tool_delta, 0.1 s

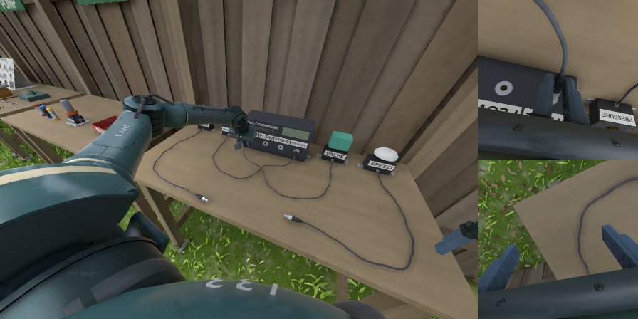R 486 364 111, 0 100 0, -82 0 58, 110. L 35 429 647, 21 87 44, -91 1 42, 13. Base. Head 35 39. Camera 1345, 0 63 78, 100 0 0

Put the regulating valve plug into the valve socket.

R500500499 L499499501500500500487 B500500500
